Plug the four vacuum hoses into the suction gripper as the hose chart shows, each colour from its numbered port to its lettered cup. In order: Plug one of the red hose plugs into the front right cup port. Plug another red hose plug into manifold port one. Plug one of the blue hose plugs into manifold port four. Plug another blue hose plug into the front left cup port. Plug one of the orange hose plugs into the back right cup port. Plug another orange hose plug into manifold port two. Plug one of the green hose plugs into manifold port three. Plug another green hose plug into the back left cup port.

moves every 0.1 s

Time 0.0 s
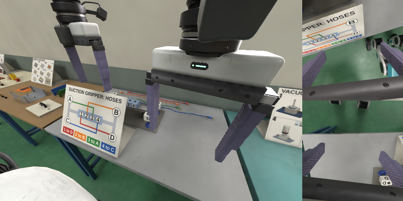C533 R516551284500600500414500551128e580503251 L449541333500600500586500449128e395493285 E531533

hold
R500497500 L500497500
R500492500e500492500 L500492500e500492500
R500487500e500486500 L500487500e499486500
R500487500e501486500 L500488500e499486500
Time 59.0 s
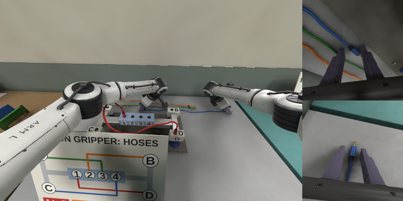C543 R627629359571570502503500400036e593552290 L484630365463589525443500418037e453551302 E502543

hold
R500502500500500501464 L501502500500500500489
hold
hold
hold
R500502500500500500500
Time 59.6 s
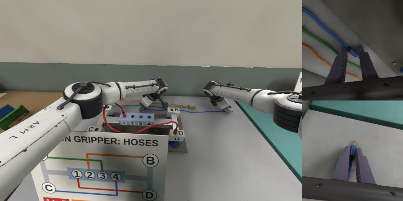C543 R627629359571571502503500400013e594552290 L485630365463589526443500418026e454551302 E502543

hold
hold
L501502500500500500496
hold
hold
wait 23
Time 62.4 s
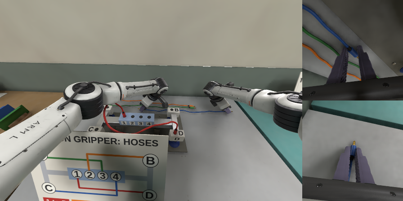C543 R627629359571570502503500400012e594551290 L485630365462589526443500418022e454551302 E502543

hold
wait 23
L501502500499500499496
hold
hold
L502502500500500500500
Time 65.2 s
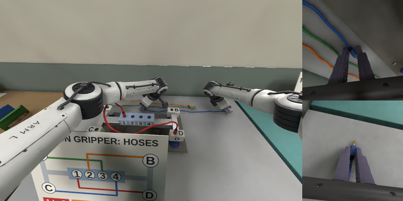C543 R627629359571570502503500400012e594551290 L485630365463589525443500418019e454551302 E502543

L501502500
hold
L501502500500500500496
hold
hold
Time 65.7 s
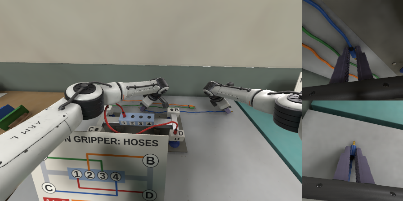C543 R627629359571570502503500400012e594551290 L485630365462589526444500417015e454551302 E502543

L501502500499500499493
L501502500499500499493
L500502500500500500494
L500502500500500500494
L500502500500500500494
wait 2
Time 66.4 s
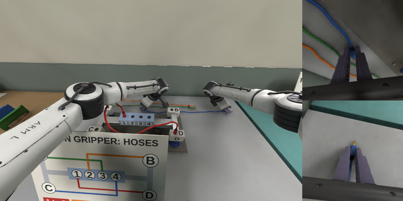C543 R627629359571570502503500400012e594551290 L485630365462589526444500417013e454551302 E502543

hold
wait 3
R500488500 L499487500
R498472500e509480498 L499471499499500499500
R493457498500500502500e511471498 L495455497498500498500
R485451495499500505500 L493448494497500496500
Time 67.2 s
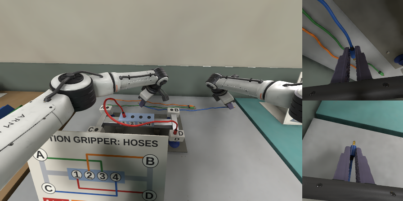C543 R624616358569572503503500400012e597544289 L484616363465590524443500418013e449544303 E502543

R476451493498499510500 L490448490494500492500
R468455492497498514500 L488452486491500488500
R460460490497498517500 L486457484489499485500
R454465488497498519500e506478493 L483462481488499483500
R449471487496497520500 L481467479488500483500e456489492
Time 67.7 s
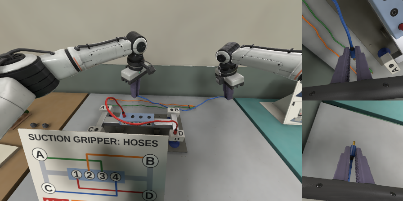C543 R604593353545589502508498400012e604529284 L476591355490599508444501417013e428532303 E502543

R446475486496497521500 L480472478488500483500
R443479485496497521500 L479477477488500482500
R441483485496497521500 L478481476487500482500
R440486485496497521500e500498499 L477485476487500482500
R439490484497497521500 L476489476488500483500
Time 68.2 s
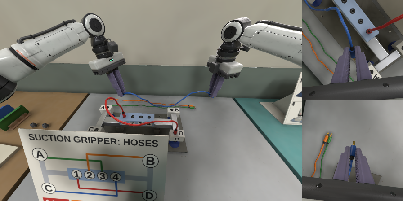C543 R572583345508600498516497401012e605526282 L464580342524596486444501417013e405534296 E502543

R438492484497497521500 L476491476488500483500
R438494483496497521500 L476494476488500483500
R438496484496497521500e499509502 L476497477488499483500
R439498484497496521500e499509502 L475499476488500484500
R439500484497497521500 L475502476489500484500
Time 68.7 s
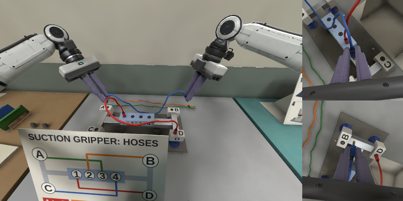C543 R537580336470595492523499403012e604529284 L450577329552578466445501417013e388542285 E502543

R439502483497497521500 L476505476489500484500
R440505484497497522500 L476509476489500483500e481515479
R441508484497497522500 L477514477489500483500
R443512484497497520500 L480522477489500485500
R448516486497497518500e493528503 L483530478490500487500
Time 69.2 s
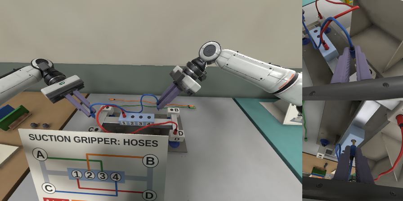C543 R505585327437576484528503404012e602543286 L438586316573550453446500416013e378552274 E502543

R464516491499498512500 L491531484494500492500
R482514495 L498526490
R494509498 L501515495
hold
hold
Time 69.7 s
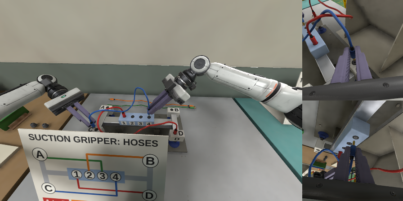C543 R497590325432571483529505404012e599549287 L436595312575545452446500416013e377558270 E502543

hold
hold
hold
hold
hold
R500502499498500500500 L501503500
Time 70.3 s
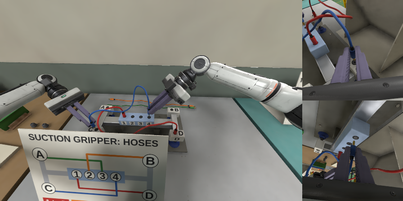C543 R497590325432571483529504404012e599549287 L436595312575546452446500416013e377557270 E502543

R500505498497500500500 L502507500
R499506499498500500500 L501507500
R500506500 L500506501
R500506500 L500506501
R500506500 L501506500
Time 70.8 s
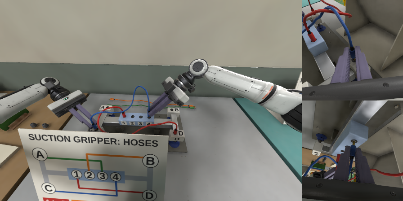C543 R497593325432570481529502404012e599551287 L437599312575545451446500416013e378559271 E502543

R500504500
L501502500
hold
hold
R500506500 L500505500
R500510500 L500509500
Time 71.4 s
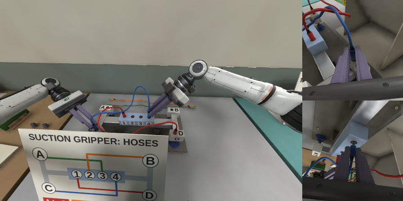C543 R497594325432570481529502404012e599552287 L437600312575545452446500416013e378559271 E502543

R500511500 L500511500
R500511500 L501511500
R500512500 L501511501e501500501
R500511500 L501510501
hold
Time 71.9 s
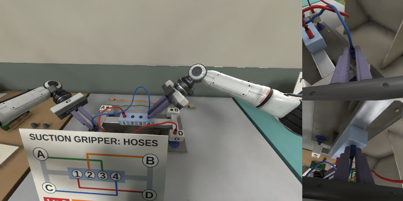C543 R497597325431570481529503404012e599554287 L437602312575544451445501416013e378560272 E502543

R500508500 L501508500
R500504500 L501504500
R500501500 L501501500
R500499500 L501499500
R500498500 L501498500
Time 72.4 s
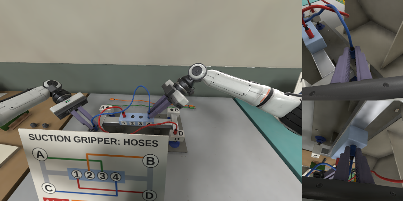C543 R497596325432570481529502404012e599553287 L437602312575545451446500416013e378560271 E502543

hold
hold
hold
R500498500500500500514 L501498500500500499514
R500498500500500500511 L501498500500500499511
hold
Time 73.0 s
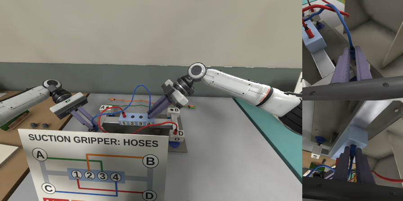C543 R497596325432571481529502404025e599553287 L437602312574546451446500416013e378560271 E502543

hold
hold
hold
hold
hold
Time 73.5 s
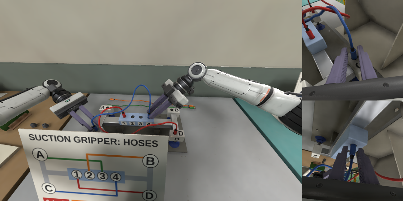C543 R497596325432571481529502404023e599553287 L437601312575545452446500416024e378560271 E502543

hold
R510490503 L490493507
R518481506 L480487513
R518482505e508489497 L482487512
R513487504 L488490509
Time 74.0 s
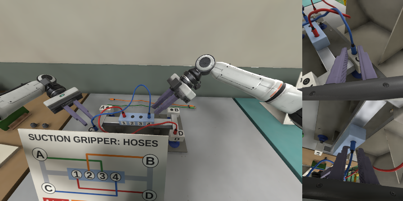C543 R504589326432571481529502404023e601549286 L430596317575545452446500416024e380558274 E502543

R511489504 L490491509e505490508
R512489504 L491492509e505483510
R512489504 L491492508e505477511
R511489503 L492492508e507474514
R515488506501500498500 L489488513502499502500e509472514
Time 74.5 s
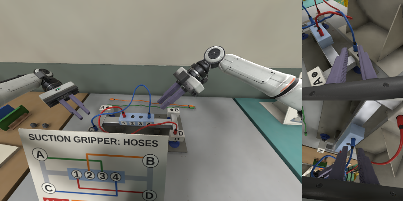C543 R510583329432571481529502404023e604546285 L425592322575545452446500416024e383548280 E502543

R526484513503499493500 L485482523506496508500e507475510
R532482517506498487504 L486481530509493513500e504477504
R531487518507498483500 L491485530510492517500e499475498
R529493519508498482500 L496490529511492519504e497473496
R527498520508497482500 L499494530511492520500
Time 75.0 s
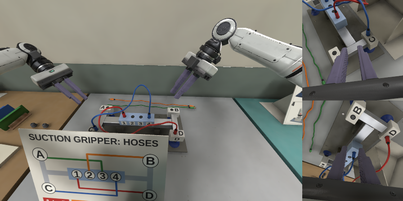C543 R527576338454588489533505406027e601534287 L420583338563573472457502410024e385534282 E502543

R526500521508498482505 L501495530511492521508
R525502521508498482500 L502497529510493521500
R525504521507499482503 L502499529509495521511
R525505523507499482500 L503501530509497522500
R525507524508499482500e486487505 L503503530509498522500
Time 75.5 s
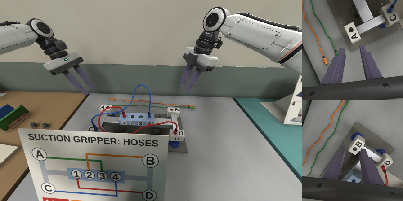C543 R541578350487599500538505408034e593527290 L422582354529595492465503406035e390523284 E502543

R524508523508499483500 L503504529509499522500
R523509522507499484500 L503506529509501523500
R523511523506499484500 L503507529509503523500
R522513523506500484505 L503508529509505522505e530492514
R521514522506500484500 L502510528509506521500e529495513
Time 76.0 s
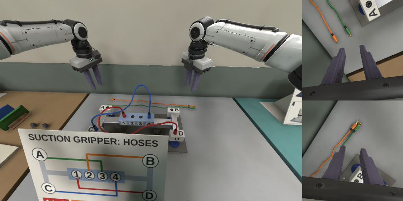C543 R554584363518598512541504409034e585524293 L423586370487599509458503409035e405518292 E502543

R521515521506500485500 L502512528510507521500e527499512
R520518520506499486500 L502514528510508520496e525503511
R519521519505499486497 L502517526510509520500e521507509
R518523519505500486500 L501521525511510519500e515514509
R517527518505500487500 L500525524511511518500e510523509
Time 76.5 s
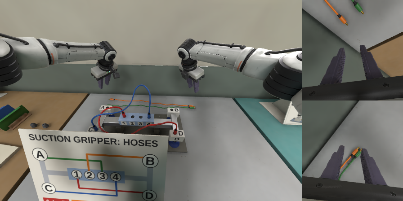C543 R565596374544587521542501409036e577529296 L424596385455583533443501418036e418521299 E502543

R515534515505500488507 L499531522511511517500e507529508
R511537511504500490500 L500534518510509514500e505531506
R506533507 L499532510506505507500
R502523503501499499500 L498524503
R501511500 L499511500
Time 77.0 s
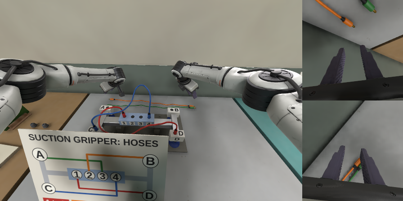C543 R570612378553581525542500409036e570540298 L424612391447571547434500425036e421535302 E502543

L500502500
R500500500500500500500
hold
hold
hold
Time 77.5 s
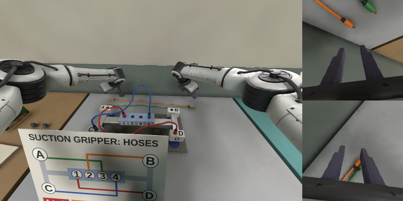C543 R570612378554581525542500409036e571540298 L424612392447571547434501425036e421536302 E502543

R491511498499499501500
R481522497499499503500
R477527497499498503500
R478526498499498503500
R487522498
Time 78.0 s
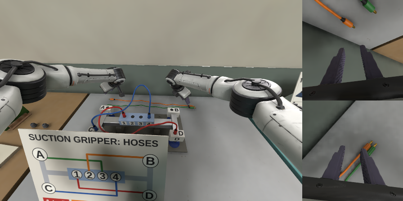C543 R560624377549584524545500411036e565547299 L424612392447571547434501425036e421536302 E502543

R496518499
R500514500
R500510500
R500505500
R500502501500499500500
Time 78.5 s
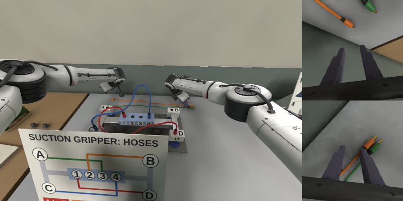C543 R560629377549584525545500411036e563551299 L424612392447571547434501425036e421536302 E502543

R500502506500498500500
R500502512500496500500
R500501514501495499500
R500500513501496499500
R500494506500497500500
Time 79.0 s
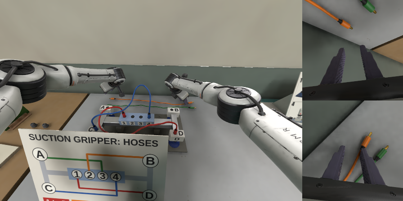C543 R560629382548583528551499414036e558553298 L424612392447571547434501425036e421536302 E502543

R503487499501499500500e513485503
R519478491502504498500
R532475484502507497500
R525484489501505498500
R509495496
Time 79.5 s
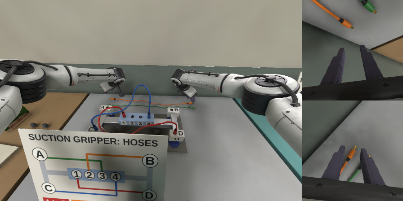C543 R569620378552581527545500411036e571543298 L423611392447571547434501425036e421536302 E502543

hold
hold
R500508503 L504512500
R501515506 L508523501
R500512504 L509528502499499500500
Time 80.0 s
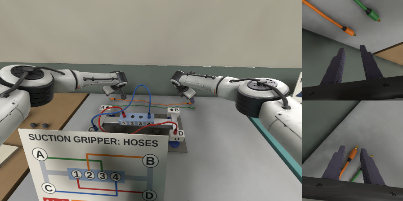C543 R569624379553581526545500411036e569546298 L426618392447571546434500425036e423539302 E502543

R500505502 L508526502
R500508500 L505523501
R500514500 L502519500
R500514500 L500515500
R500510500 L500509500
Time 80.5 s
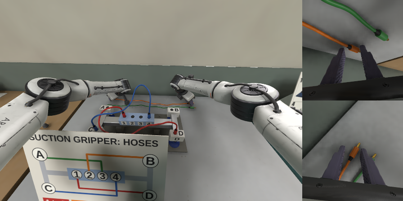C543 R569629379553581527545500411036e567550298 L427629392447571546435500424036e429548303 E502543

L500504500
hold
hold
R500501500500500501486 L500501500500500500494
hold
R499501500 L501501500
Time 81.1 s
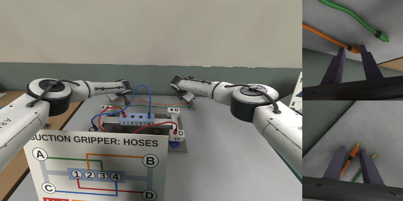C543 R570630379552581526545500411024e567550298 L427629392446571546435500424035e430549303 E502543

hold
hold
R500501501500500500496 L501501500500501500496
R499501501
L501501500
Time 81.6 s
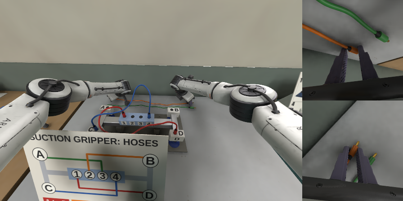C543 R569630379553581527545500411019e566551298 L428629392446570547434500425026e430549303 E502543

hold
R500501500500500500496 L501501500499500500496
R499501500
hold
hold
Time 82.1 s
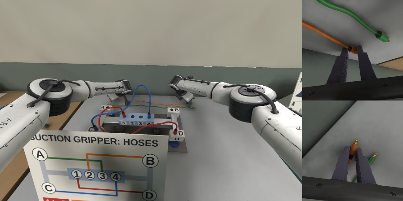C543 R569630379553581527545500411015e566551298 L428629392446571546434499425022e430549303 E502543

R500501500500500500492 L501501500500500500496
R500501500499500500492
R501501500499500500494
R501501500500500501494
R501501500500500500494 L501501500500500499496
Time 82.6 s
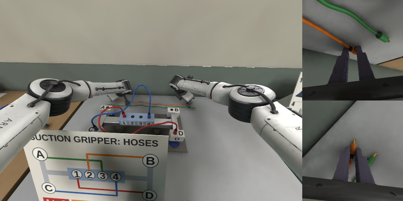C543 R569630379552581526545500411013e566551298 L428629392446570546434500424018e430549303 E502543

R500501500500500500500
hold
hold
hold
L499502500500500500492
